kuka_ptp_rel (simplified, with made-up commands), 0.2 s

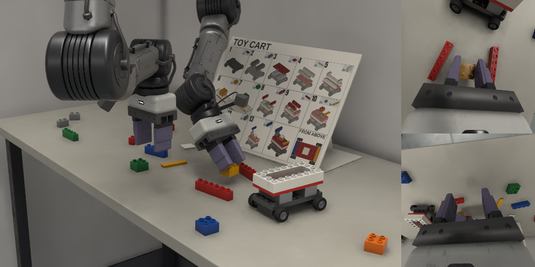R joints 4 25 -93 113 3 -88 36, 53 -39 119, 0 0 -100, -83 56 0, 52. L joints 11 31 -95 95 -38 -50 -95, 199 58 55, 56 -35 -75, -53 -85 0, 30. Torso joints 589. Base. Camera 404 -1137 488, -21 93 -29, 97 22 0

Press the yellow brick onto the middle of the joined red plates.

R: PTP_REL {A1 2.53, A2 -3.41, A3 -4.71, A4 -2.40, A5 1.06, A6 -0.43, A7 -6.61}
L: PTP_REL {A1 3.87, A2 0.27, A3 -0.87, A4 5.23, A5 7.44, A6 -2.07, A7 -6.73}
L: GRIP(0.4)
